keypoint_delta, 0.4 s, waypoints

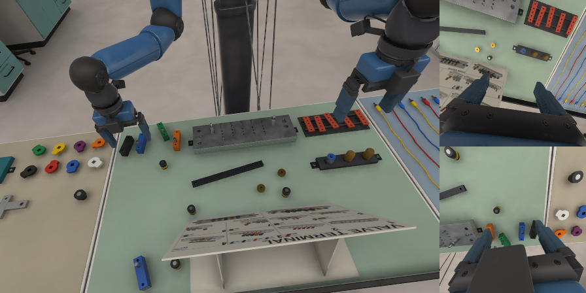R -303 498 413, 0 100 0, -98 0 -19, 94. L 277 350 341, 0 100 0, 98 0 19, 94. Base. Camera 659, -6 80 60, 100 7 0

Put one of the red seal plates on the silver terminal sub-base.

R500500500 L503569563484500539515500460 B500500500
